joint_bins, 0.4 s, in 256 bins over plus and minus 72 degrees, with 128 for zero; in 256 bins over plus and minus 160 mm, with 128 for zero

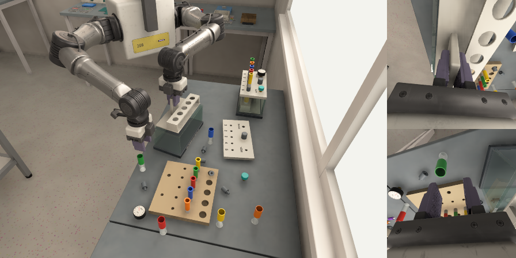R joints 106 35 -124 67 -67 73 -15, 652 -318 133, 0 0 -100, -65 76 1, 38. L joints 99 -7 -97 61 101 -87 10, 556 -133 186, 0 -1 -100, 84 54 0, 12. Torso joints 320. Base. Camera 1248 -497 739, -62 41 -67, 55 84 1

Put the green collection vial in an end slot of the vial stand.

123 128 127 123 128 124 139 104 128 128 128 128 128 128 128 0 128 128 128 128
